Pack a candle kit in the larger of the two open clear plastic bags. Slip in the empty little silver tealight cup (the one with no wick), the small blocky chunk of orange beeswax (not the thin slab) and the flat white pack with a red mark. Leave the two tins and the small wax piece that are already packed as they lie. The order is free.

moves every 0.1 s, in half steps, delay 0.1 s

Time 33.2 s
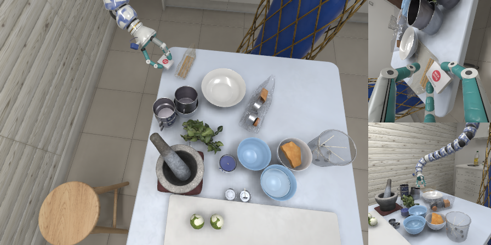C569 R476672385567555451456584532049t500469647i529518647m472517647e478599446

R489448514i493498498m506498498e487486530
R494468508i493498498m506498498e490488513
R499484502i493498498e493494502
hold
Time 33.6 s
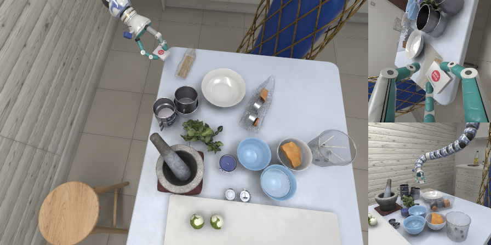C569 R473663388568555451455584532048t500469647i529516647m472516647e477596453

R503498500500500500500m507498499
Ri492498498
Rm507498498
Rm508499498
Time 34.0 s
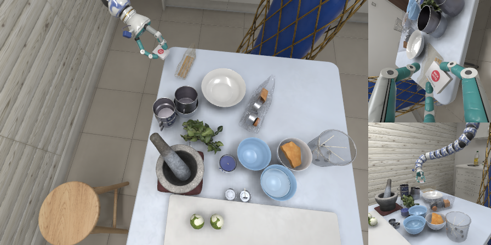C569 R473662388568555451456584532048t500469647i528516647m472516647e476596453

Ri492498498m508499498
R500498500m508499498
Ri491498498
Rm509499498
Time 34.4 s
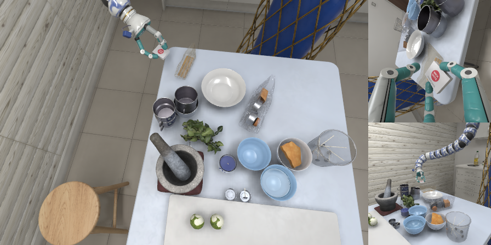C569 R473662388568555451456584532047t500469647i528516647m472515647e476596453

hold
Ri491498498
hold
Ri490498498
R503498500501500506500m510500498
R507496498501502511500
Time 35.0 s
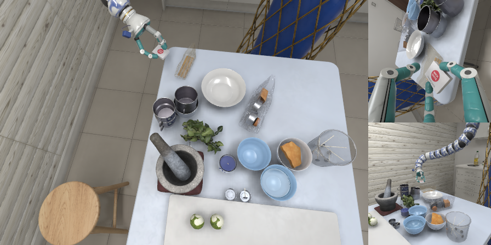C569 R473662388568555451456584532047t500469647i528515647m472515647e476596453

R514494495503504515500m510500497e517512554
R522494494504504518500
R526490492504504521500i489499497m511499497
R530490491505506526500
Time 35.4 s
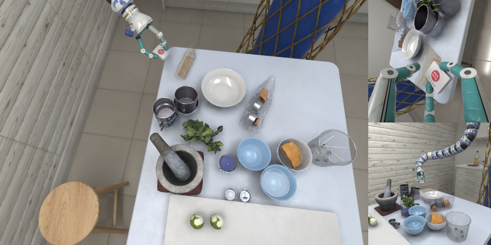C569 R474662387562562451448578534047t500469647i528515647m472516647e479597460

R531488489505508529500
R537490488504508531500m511498497
R537488485503508532500
R538490487503508532500i488499497e530474543
